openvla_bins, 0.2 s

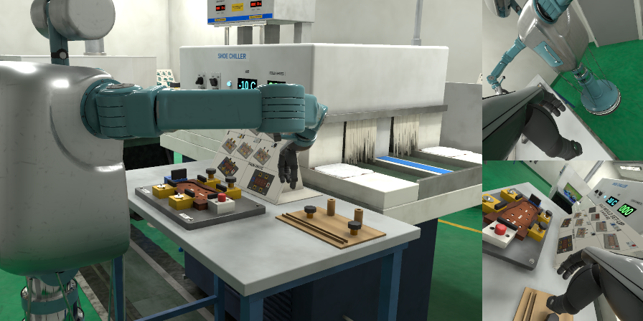R 131 56 1251, 0 98 22, -21 -22 95, 44, tips 15 17 125, 24 76 126, 6 77 126. L -500 -81 1612, -1 98 22, -40 -20 89, 64, tips 15 -7 124, 21 -87 126, 4 -86 125. Base. Camera 442, 1 -97 -23

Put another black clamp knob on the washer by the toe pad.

152 138 123 129 86 119 119 128 128 128 128 128 128 128 128 128 128 128 129 128 128 128 172 128 128 128 128 128 128 128 128 128 128 128 128
